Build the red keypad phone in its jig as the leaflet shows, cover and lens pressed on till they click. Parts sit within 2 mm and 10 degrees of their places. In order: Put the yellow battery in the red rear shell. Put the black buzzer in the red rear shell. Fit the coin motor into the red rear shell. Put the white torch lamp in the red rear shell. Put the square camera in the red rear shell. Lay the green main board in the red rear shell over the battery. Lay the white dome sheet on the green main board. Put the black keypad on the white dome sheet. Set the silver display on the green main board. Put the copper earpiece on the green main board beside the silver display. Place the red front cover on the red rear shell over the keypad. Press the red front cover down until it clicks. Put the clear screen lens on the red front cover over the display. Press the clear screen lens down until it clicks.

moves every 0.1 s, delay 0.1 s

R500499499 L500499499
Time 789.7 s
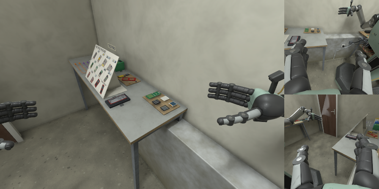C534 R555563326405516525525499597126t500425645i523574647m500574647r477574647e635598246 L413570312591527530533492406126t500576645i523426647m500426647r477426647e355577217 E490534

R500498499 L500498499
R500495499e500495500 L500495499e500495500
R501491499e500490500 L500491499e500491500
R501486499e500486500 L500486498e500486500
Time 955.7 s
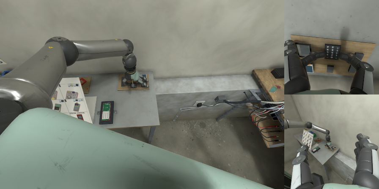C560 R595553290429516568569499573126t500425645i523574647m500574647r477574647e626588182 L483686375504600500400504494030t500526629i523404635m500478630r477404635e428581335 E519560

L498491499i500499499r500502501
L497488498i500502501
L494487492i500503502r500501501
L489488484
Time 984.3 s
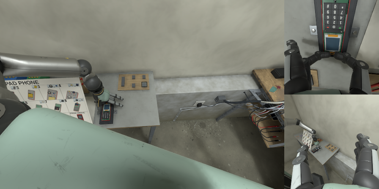C560 R595553291429516568569499573126t500425645i523574647m500574647r477574647e627588182 L443684338507600500400507497007t500515629i523406636m500490631r477406636e382571312 E519560

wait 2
Lt500499500i500498499m500502499
Lt500501500i500499500m500501500
Lm500499500
Lt500501500
Lt500502500i500499499m500496500r500498499
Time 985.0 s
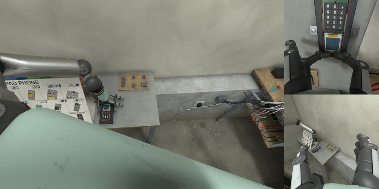C560 R595553291429516568569499573126t500425645i523574647m500574647r477574647e627588182 L443684338507600500400507497008t500515629i523405636m500490631r477406636e382571312 E519560

Li500495496m500496500r500495496
Lt500501500i500495496r500494495
Lm500498500
Li500496496
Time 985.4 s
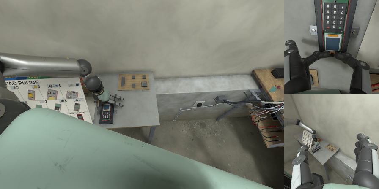C560 R595553291429516568569499573126t500425645i523574647m500574647r477574647e627588182 L443684338507600500400507497013t500516629i523404635m500486631r477403634e382571312 E519560

Li500496496
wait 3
Li500496497
hold
L499498499
L499496499i500497497
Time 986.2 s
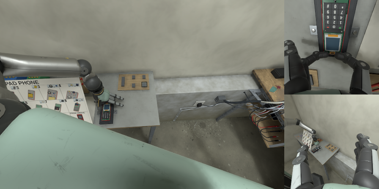C560 R595553291429516568569499573126t500425645i523574647m500574647r477574647e627588182 L443684338507600500400507497014t500517629i523402633m500485631r477403634e382571312 E519560

L500494500t500503500i500497497m500496500
L500492501500501500500t500507500i500497497m500493500
L500490509500503500500t500510501m500490500e503494505
L501490522500506500500t500512500m500489500
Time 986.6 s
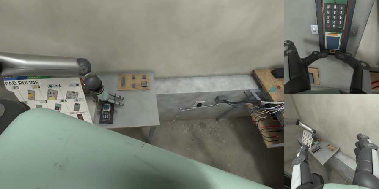C560 R595553291429516568569499573126t500425645i523574647m500574647r477574647e627588182 L443682338507600500400507497019t500519629i523401633m500482631r477403634e381570312 E519560

L499492535501509501500t500512502m500488501
L494496546501512501500t500510501
L483498548500515501500
L470498544500516501500
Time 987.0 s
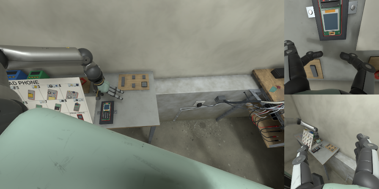C560 R595553291429516568569499572126t500425645i523574647m500574647r477574647e627588182 L442679353506600500401506511044t500531630i523401633m500469631r477403634e386569317 E519560

L459499535501515501500r500496496
L451499526501514501500e497493499
L447500518501513501500r500497498e494493496
L444500514501513501500e492495493
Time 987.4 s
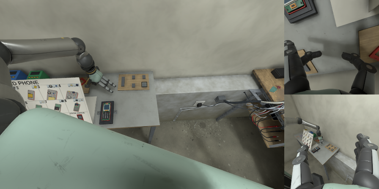C560 R595553290429516568569499572126t500425645i523574647m500574647r477574647e627588182 L426679368505600499406505533050t500535630i523401633m500468632r477403634e387567318 E519560

L444503510500512501500r500496496e494499494
L443505509500512501500r500496496e497501497
L448507507501511501500r500497497e499501499
L453508506501510501500
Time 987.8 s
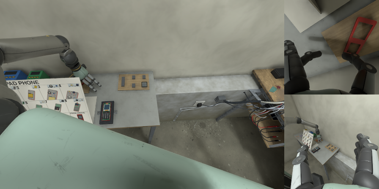C560 R595553291429516568569499572126t500425645i523574647m500574647r477574647e627588182 L401680374504600498413504550050t500535630i523401633m500468632r477399631e384566316 E519560

L465508504500508501500
L479506501500505501500
L492503501
L498500500
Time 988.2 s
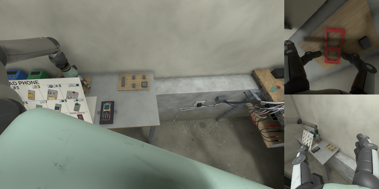C560 R595553291429516568569499572126t500425645i523574647m500574647r477574647e627588182 L386684376502600498420503560050t500535630i523401633m500468632r477398629e386568317 E519560

L500499499
hold
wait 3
L501499498
hold
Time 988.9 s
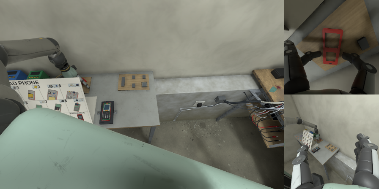C560 R595553291429516568569499573126t500425645i523574647m500574647r477574647e627588182 L385684376502600498420503560050t500535630i523401633m500468632r477398629e386568317 E519560

L500499499
hold
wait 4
L500501499
L501503499
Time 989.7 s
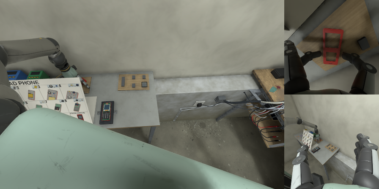C560 R595553291429516568569499573126t500425645i523574647m500574647r477574647e627588182 L385684376502600498420503560050t500535630i523401633m500468632r477398629e385568317 E519560

L501504499500500499500
L501505499
L501506499
L501506499
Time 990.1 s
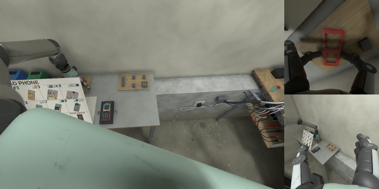C560 R595553291429516568569499573126t500425645i523574647m500574647r477574647e627588182 L385686376503600498420503560050t500535630i523401633m500468632r477398629e386569317 E519560

L500504499
L500502498
hold
hold
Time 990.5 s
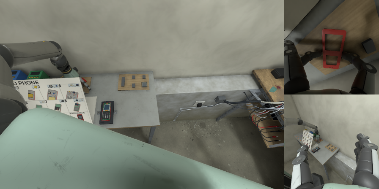C560 R595553291429516568569499573126t500425645i523574647m500574647r477574647e627588182 L386688376503600498420503560050t500535630i523401633m500468632r477398629e387570318 E519560

hold
Lt500496499m500503499
Lt500495499m500505499
hold
Lm500504499
Lt500502500m500502499r500500501
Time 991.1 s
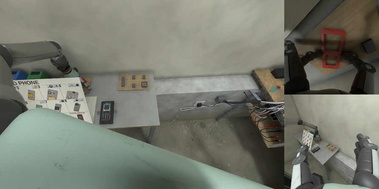C560 R595553291429516568569499573126t500425645i523574647m500574647r477574647e627588182 L386688376503600498420503560043t500532630i523401633m500471631r477398629e387570318 E519560

Lt500501501i500499499m500503499r500503503
Lt500498499m500506499r500506505
Li500501500m500505499r500504504
Lr500501501
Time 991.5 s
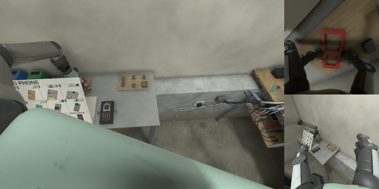C560 R595554291429516568569499573126t500425645i523574647m500574647r477574647e627588182 L386688376503600498420503560043t500532629i523403634m500472631r477403634e387570318 E519560

Lt500498499i500499499
Lr500499499
L500498499
L500496499
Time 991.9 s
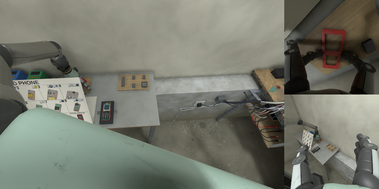C560 R595553291429516568569499573126t500425645i523574647m500574647r477574647e627588182 L386688376503600498420503560043t500532629i523406636m500472631r477403634e387570318 E519560

L500491500i500497498r500501501
L500487499
L505484498500499500500
L512484498500497500500r500500499
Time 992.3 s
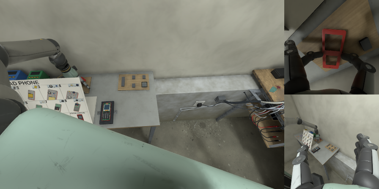C560 R595553291429516568569499573126t500425645i523574647m500574647r477574647e627588182 L386684376503600498420503560043t500532629i523404635m500472631r477404635e386568317 E519560

L524486496500495500500
L540489494500492500500
L550493492500490500500
L555496491500489500500
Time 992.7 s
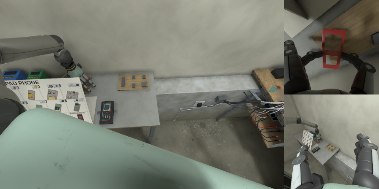C560 R595553291429516568569499573126t500425645i523574647m500574647r477574647e627588182 L399679374503600499414503552043t500532629i523403634m500472631r477407637e383566315 E519560

L556499489500488500500e509502508
L556499486500487500500e511502510
L554499480499487499500e510504508
L550499473499486499500e507505505
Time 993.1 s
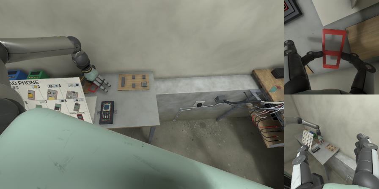C560 R595553291429516568569499573126t500425645i523574647m500574647r477574647e627588182 L424679369503600500406503535043t500532629i523403634m500472631r477408638e386566318 E519560

L541500463500485500500e502504501
L532499454500485500500
L519500448500485499500
L508501444500486499500
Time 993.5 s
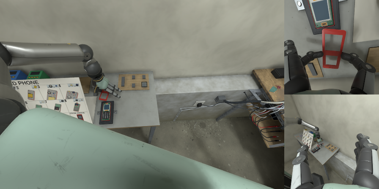C560 R595553290428516568569499573126t500425645i523574647m500574647r477574647e627588182 L440679352503600500401503514043t500532629i523403634m500472631r477408638e387568318 E519560

L502502445499488499500
L498503453499490499500
L497503465500492500500
L498502479500495500500
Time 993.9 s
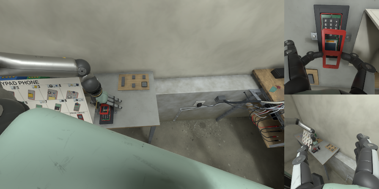C560 R595553291428516568569499573126t500425645i523574647m500574647r477574647e627588182 L441680331504600501400504496043t500532629i523403634m500472631r477408638e380569311 E519560

L499501491
hold
L500499499
L500499499
hold
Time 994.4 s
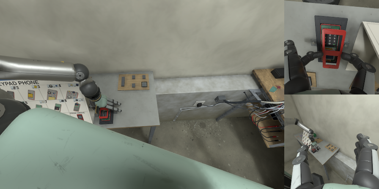C560 R595553291429516568569499573126t500425645i523574647m500574647r477574647e627588182 L441680327504600501400504493043t500532629i523403634m500472631r477408638e378569309 E519560

L500500499
L501500498
L502501497
L503502496
L504502496
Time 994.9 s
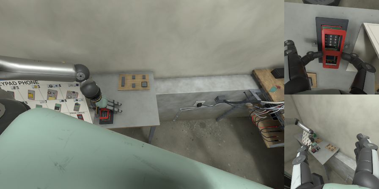C560 R595553291429516568569499573126t500425645i523574647m500574647r477574647e627588182 L442681326504600500400504493043t500532629i523403634m500472631r477408638e379569309 E519560

L504503496
L502504497
L501504498
L500503499
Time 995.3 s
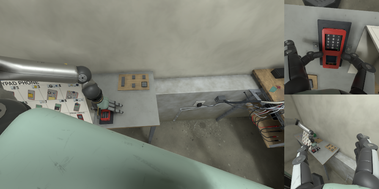C560 R595553291429516568569499573126t500425645i523574647m500574647r477574647e627588182 L443683325504600501400504493043t500532629i523403634m500472631r477408638e380570310 E519560

L499503499
L499503499
hold
L500501500
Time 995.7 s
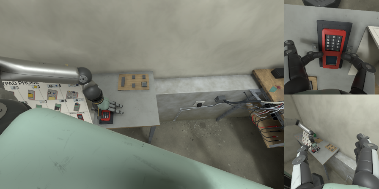C560 R595553291429516568569499573126t500425645i523574647m500574647r477574647e627588182 L444684325504600500400504493043t500532629i523403634m500472631r477408638e380571311 E519560

hold
hold
hold
hold
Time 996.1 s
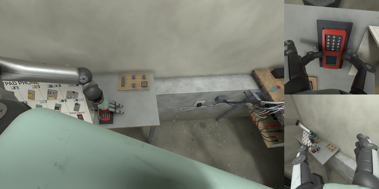C560 R595553291429516568569499573126t500425645i523574647m500574647r477574647e627588182 L444684325504600500400504493043t500532629i523403634m500472631r477408638e380571311 E519560

hold
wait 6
L499500499
hold
hold
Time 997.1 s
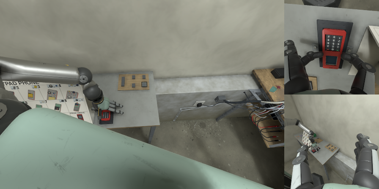C560 R595553291429516568569499573126t500425645i523574647m500574647r477574647e627588182 L444684325504600501400504493043t500532629i523403634m500472631r477408638e380571311 E519560

hold
hold
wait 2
L499500500
hold
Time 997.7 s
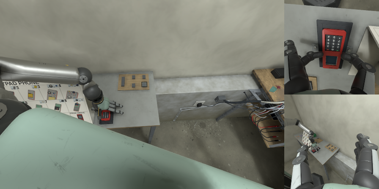C560 R595553291429516568569499573126t500425645i523574647m500574647r477574647e627588182 L443684325504600500400504493043t500532629i523403634m500472631r477408638e380571311 E519560

hold
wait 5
L499500499
hold
hold
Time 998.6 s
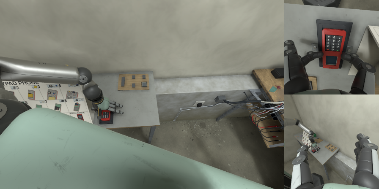C560 R595553291429516568569499573126t500425645i523574647m500574647r477574647e627588182 L443684325504600501400504493043t500532629i523403634m500472631r477408638e380571311 E519560

hold
L500500499
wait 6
Lt500499500m500502499r500497498
Lt500500499m500501500r500499500
Lt500501500m500499500
hold
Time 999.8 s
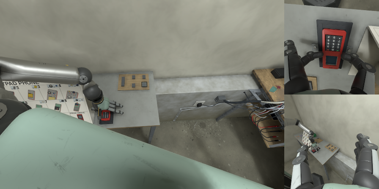C560 R595553291429516568569499573126t500425645i523574647m500574647r477574647e627588182 L444684325504600500400504493043t500533629i523403634m500472631r477407637e380571311 E519560

Lt500502500m500498500r500501501
Lt500502500m500498500r500502502
Lt500503502i500499499m500496501r500499500
Lt500501501i500497497r500494496
Li500496496r500493494
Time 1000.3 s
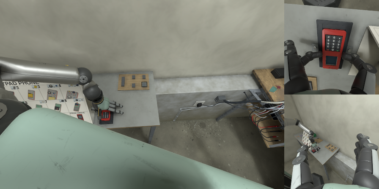C560 R595553291429516568569499573126t500425645i523574647m500574647r477574647e627588182 L444684325504600500400504493048t500535630i523403634m500469631r477407638e380571311 E519560

Lt500499500i500496496m500499500r500492493
Li500497497
Li500498498r500495496
Li500498499
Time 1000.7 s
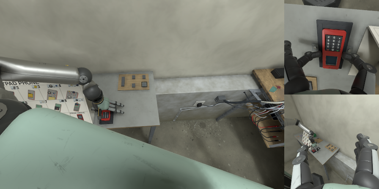C560 R595553291429516568569499573126t500425645i523574647m500574647r477574647e627588182 L444684325504600500400504493050t500535630i523399630m500467632r477399630e380572311 E519560

L499498499
L499495499
L500494500500500501500t500497499m500503499
L500495500500500503500t500495499m500505499
L500496500500500504500
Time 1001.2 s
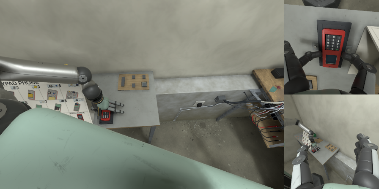C560 R595553291429516568569499573126t500425645i523574647m500574647r477574647e627588182 L443683325503600500400503493049t500534630i523397629m500468631r477397629e380571311 E519560

L500498500500500505500m500505500
L500499500500500504500t500496500m500505500
Lt500494500m500505500
Lm500505500
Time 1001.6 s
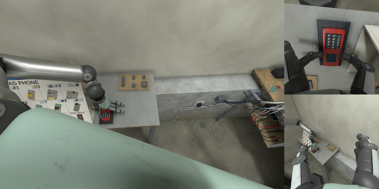C560 R595553291429516568569499572126t500425645i523574647m500574647r477574647e627588182 L443682325497600500400497493038t500530629i523397629m500474631r477397629e383572314 E519560

Lm500505500
L500500499t500497500m500505500
Lt500497500m500505500
Lt500497500m500505500
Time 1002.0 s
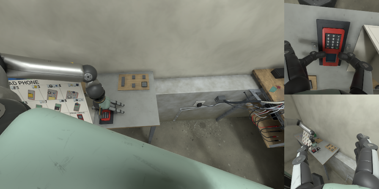C560 R595553291429516568569499573126t500425645i523574647m500574647r477574647e627588182 L443682325497600500400497493028t500525629i523397629m500480631r477397629e384572314 E519560

L499500499t500496500m500505500
Lt500496500m500505500
L499500499t500496500m500505500
Lt500496499m500505500
